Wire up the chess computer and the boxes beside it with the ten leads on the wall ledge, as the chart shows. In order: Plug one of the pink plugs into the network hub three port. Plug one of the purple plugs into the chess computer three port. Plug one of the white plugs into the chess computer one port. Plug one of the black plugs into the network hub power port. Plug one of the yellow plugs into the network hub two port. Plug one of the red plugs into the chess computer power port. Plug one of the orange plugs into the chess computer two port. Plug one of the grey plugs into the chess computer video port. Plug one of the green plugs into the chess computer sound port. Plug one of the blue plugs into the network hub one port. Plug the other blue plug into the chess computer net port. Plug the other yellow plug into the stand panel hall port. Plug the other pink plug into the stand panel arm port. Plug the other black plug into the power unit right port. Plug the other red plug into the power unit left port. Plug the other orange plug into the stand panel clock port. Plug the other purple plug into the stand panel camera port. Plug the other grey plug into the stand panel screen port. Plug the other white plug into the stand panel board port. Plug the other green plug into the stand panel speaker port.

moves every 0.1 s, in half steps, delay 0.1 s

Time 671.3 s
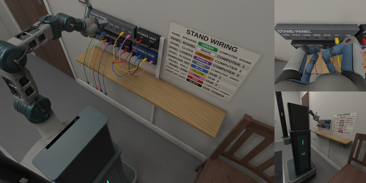C553 R448655485546559566534557426017t500487657i521500625m500522658r479500658e383610379

B547500500
B539500500
B528500500
B516500500
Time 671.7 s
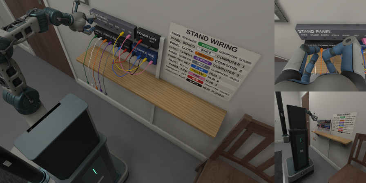C553 R433655495546559566534557425017t500487657i521500625m500522658r479500658e368610389

hold
hold
hold
hold
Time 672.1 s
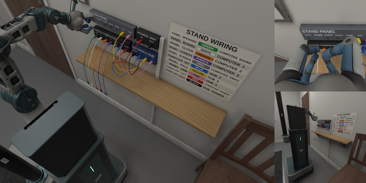C553 R432655495546559567534557426017t500487657i521500625m500522658r479500658e367610390

R495508494495494494500 B500500500
R491518486488488486500
R481534477481478477500
R473552468473468468500
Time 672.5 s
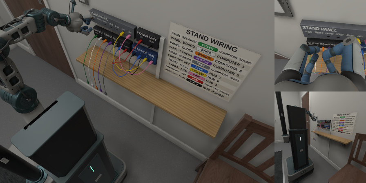C553 R431657494546560566543550425017t500487657i521500625m500522658r479500658e366610389

R466570456463458455500
R459582445456448448500
R456592441453442443500
R457598437450438440500
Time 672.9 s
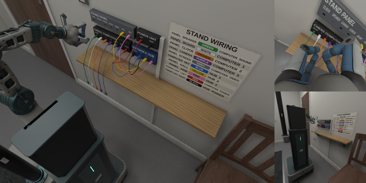C553 R423673483544563564577509437017t500487657i521500625m500522658r479500658e362610383

R460604440450436440500
R467606444451436442500
R473610449453436440500
R478614455454434439500e506514532
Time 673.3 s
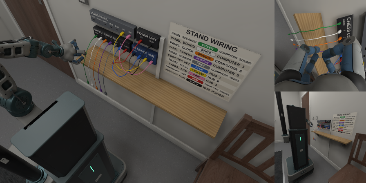C553 R414699470544566561586450493017t500487657i521500625m500522658r478500658e360610381

R484616459454434439500
R488618458456434438500
R496618467457434439500
R497616469458436444500
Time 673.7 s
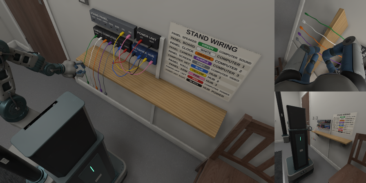C553 R412724462544567560546426549017t500487657i521500625m500522658r478500658e367616395

R501612473463444450500
R506610482468450456500
R508608494475460464500
R511604501480468470500
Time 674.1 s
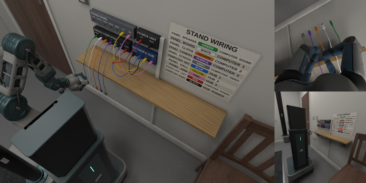C553 R412748458543567560498434575017t500487657i521500625m500522658r478500658e379633415

R512600508484474477500
R515594511487480482500
R512582511488484486500
R508564509491486489500e484562459
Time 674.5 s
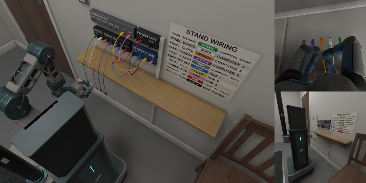C553 R415769459543567560476444579017t500487657i521500625m500522658r478500658e388653427

R506544508494492492500
R503522500496494495500
R505514506e497512487
R503504503500500500500
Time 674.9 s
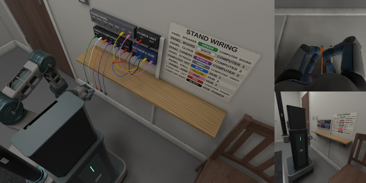C553 R416776461543567560470448580017t500487657i521500625m500522658r478500658e385659421

hold
hold
hold
R499498498
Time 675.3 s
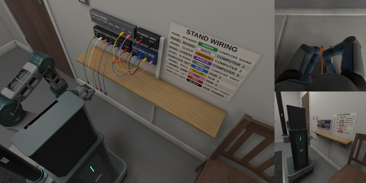C553 R416776460543567560470448580017t500487657i521500625m500522658r478500658e384660419

hold
hold
R506500510495500504500
R511498522486498509500
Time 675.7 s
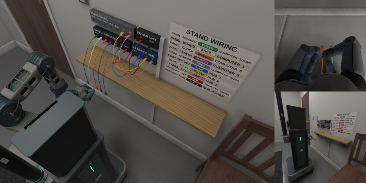C553 R416776461543568560471448580017t500487657i521500625m500522658r478500658e384659419

R517498536479496515500
R519498544476496518500
R519500541482496513500
R516502531490498506500
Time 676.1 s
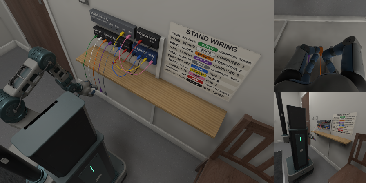C553 R420776469534580550473458587017t500487657i521500625m500522658r478500658e388654422

R511502519
R507502512498500501500
R504500507
hold
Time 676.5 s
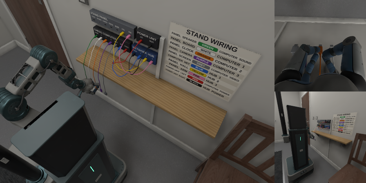C553 R422776472533581548474459587017t500487657i521500625m500522658r478500658e389654423

R500500500
hold
hold
hold
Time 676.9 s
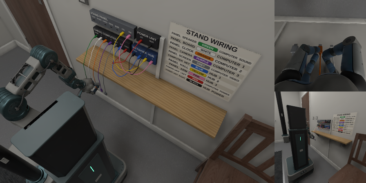C553 R422776472533581548474459587017t500487657i521500625m500522658r478500658e389654423

hold
hold
hold
hold
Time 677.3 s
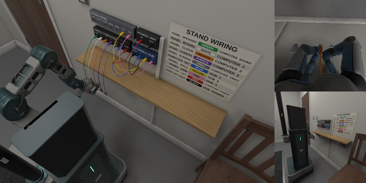C553 R422776472533581548474459587017t500487657i521500625m500522658r478500658e389654423

hold
R501502502
R504502502
R504502502
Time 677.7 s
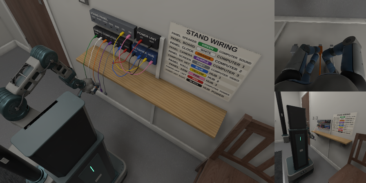C553 R422777472533581548474459587017t500487657i521500625m500522658r478500658e389654423

hold
hold
hold
Rm500494500r506500500
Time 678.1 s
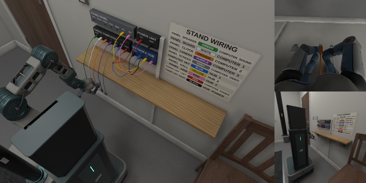C553 R422777473533581548474459587017t500487657i521500625m500522658r478500658e389655424

hold
Rm500494500r506500500
Rm500494500r507500499
Rm500493500r508500499
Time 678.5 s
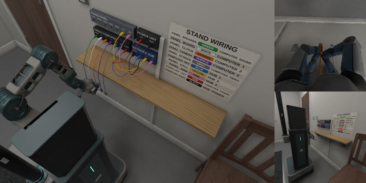C553 R422777472533581548474459587011t500487657i521500625m500516658r485500658e389655424

hold
Rm500493499r508500498
Rm500491497r510500496
hold
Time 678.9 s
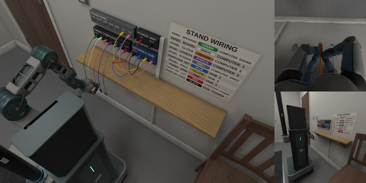C553 R422777472533581548474459587009t500486657i521500625m500514660r486500659e389655424

hold
hold
hold
hold
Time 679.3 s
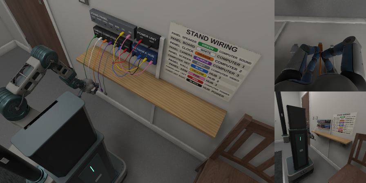C553 R422777472533581548474459587009t500486657i521500625m500514660r487500659e389655424

hold
hold
hold
hold
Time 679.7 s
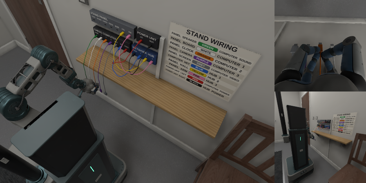C553 R422777472533581548474459587009t500486657i521500625m500514660r487500659e389655424

hold
hold
hold
hold
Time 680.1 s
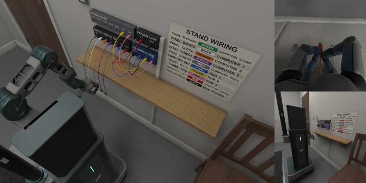C553 R422777472533581548474459587009t500486657i521500625m500514660r487500659e389655424

hold
hold
hold
hold
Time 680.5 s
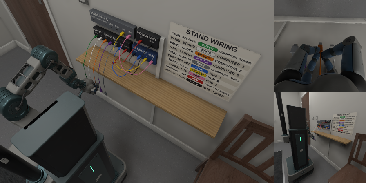C553 R422777472533581548474459587009t500486657i521500625m500514660r487500659e389655424

R497500497
R495496494
R490482488502500499500
R489468483506500498500
R484448477509502495500
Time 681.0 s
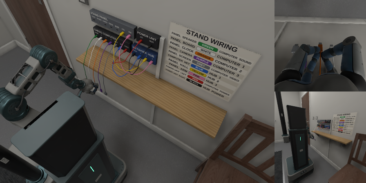C553 R421774471533581549473459587009t500486657i521500625m500514660r487500659e388651421

R478432471512504493500
R476412471516508494500
R478398477520514499500
R480388485524522506500
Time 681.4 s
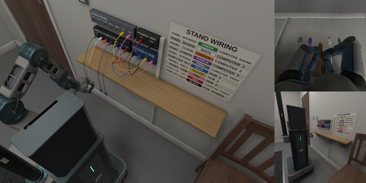C553 R416758465538574555475451583009t500486657i521500625m500514660r487500659e379638411

R479382494526530515500
R483380504529538525500
R486380514531546534500
R491380520535552541500
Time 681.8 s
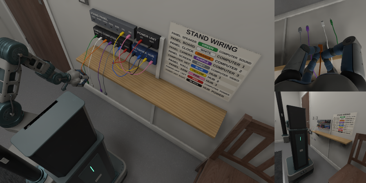C553 R412733464542568560503433574009t500486657i521500625m500514660r487500659e367622396

R492380525536554546500
R497382531538556549500
R501384536542560553500
R508386538543562558500
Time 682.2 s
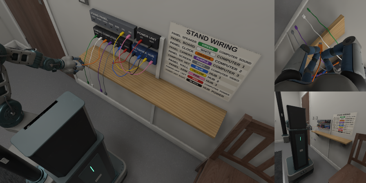C553 R411710469543567561546426549009t500486657i521500625m500514660r487500659e361614385

R511388538543564558500
R512390539543564558500
R512396539544564559500
R516408544544564559500
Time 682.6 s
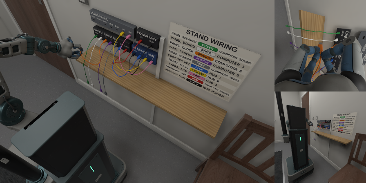C553 R413683478544565561587453487009t500486657i521500625m500514660r487500659e357611378

R517424551546564558500
R516442560547566560500
R515460565547564560500
R518476571543560555500
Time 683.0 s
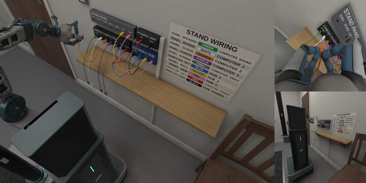C553 R416669487546564562582497442009t500486657i521500625m500514660r487500659e359611383

R521486571538554549500
R521490566531544540500
R521488556524532529500
R517488543517520517500
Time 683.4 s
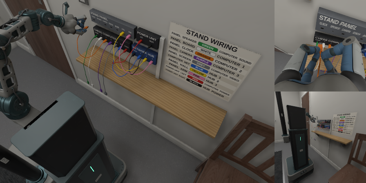C553 R421665504547564561542544421009t500486657i521500625m500514660r487500659e364615399

R516488531511510509500
R512490521
R510492512
hold
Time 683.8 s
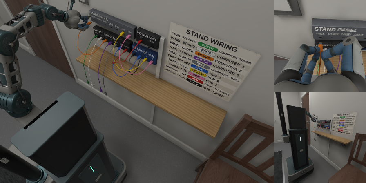C553 R424663510547563561533551421009t500486657i521500625m500514660r487500659e367616404

hold
hold
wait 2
R501500502499502498500
R502500506
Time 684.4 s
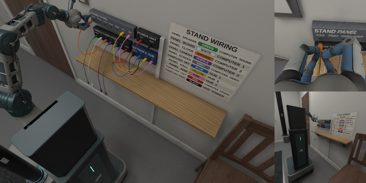C553 R425663510547563562534551421009t500486657i521500625m500514660r487500659e367616404

R505502509499502498500e500510513
R506500510497502497500e500514518
R505500512
R506500513497500497500
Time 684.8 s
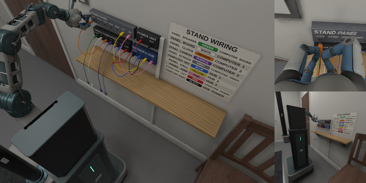C553 R426663512549563560534550420009t500486657i521500625m500514660r487500659e367619408

R509502511
R505500509
R504498507
R505498506
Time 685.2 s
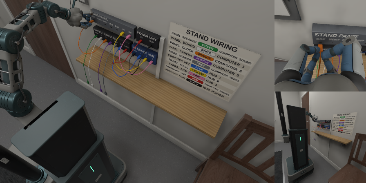C553 R427663514550563559534548419009t500486657i521500625m500514660r487500659e368620410

R507500505
R505500506
R504500505
hold
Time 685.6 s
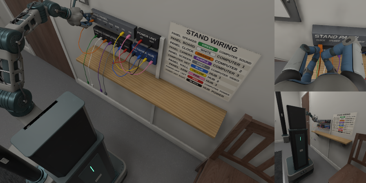C553 R427663515550564559534548419009t500486657i521500625m500514660r487500659e368620411

hold
R504500505
R505502506
R509502508
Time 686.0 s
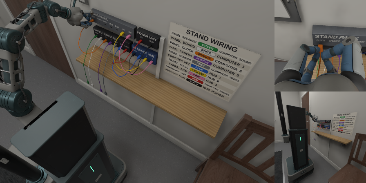C553 R428663515550564559534548419009t500486657i521500625m500514660r487500659e369620411

R512500511
R513500513
R514500514
R517500514
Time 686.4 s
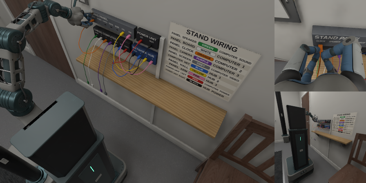C553 R428663516550564559534548419009t500486657i521500625m500514660r486500659e369620412

R517502514
R516500513
hold
R516500513
hold
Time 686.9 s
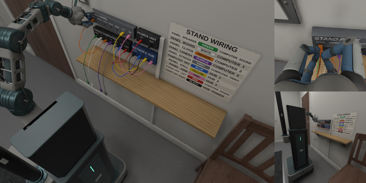C553 R429663517549564559534548419009t500486657i521500625m500515660r486500659e370621413

R511500507
R504500502
R499500498
R497500497
R499500496
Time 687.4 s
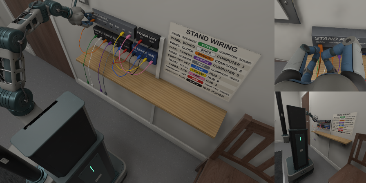C553 R429663516550564559534548419009t500486658i521500625m500514660r487500659e369620412

hold
R497498497
hold
Rt500501500
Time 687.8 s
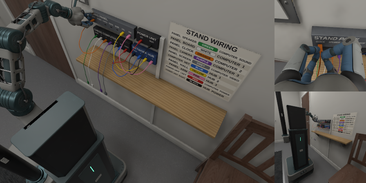C553 R429663516550563559534548419009t500486658i521500625m500514660r487500659e369620412

hold
Rm500506500r494500500
hold
Rt500500499m500506500r494500500
R500500500r494500500
Rm500502499r497500500
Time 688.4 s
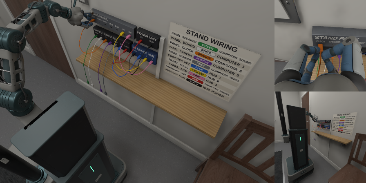C553 R428663516550563559534548419014t500487657i521500625m500520660r481500659e369620411

Rt500500501r498500499
Rm500501499
Rm500501498
Rr500500499
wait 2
